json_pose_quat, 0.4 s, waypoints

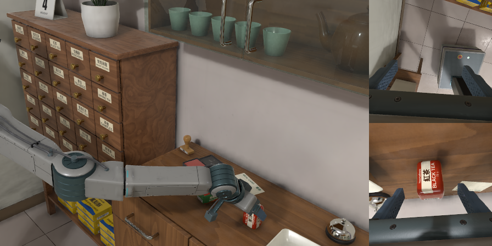R 464 -945 78, 63 -13 -76, 21 98 0, 91. L 450 377 194, 0 0 -100, 0 -100 0, 110. Camera -386 -1288 797, 74 50 -45, 57 -82 3
{"right": {"position": [0.464, -0.945, 0.078], "rotation": [0.343, 0.097, 0.934, -0.036], "gripper": 0.091}, "left": {"position": [0.450, 0.377, 0.194], "rotation": [0.000, 1.000, 0.000, 0.000], "gripper": 0.110}}

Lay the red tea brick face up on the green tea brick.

{"right": {"position": [0.488, -0.951, 0.041], "rotation": [0.415, 0.097, 0.904, -0.042], "gripper": 0.061}}
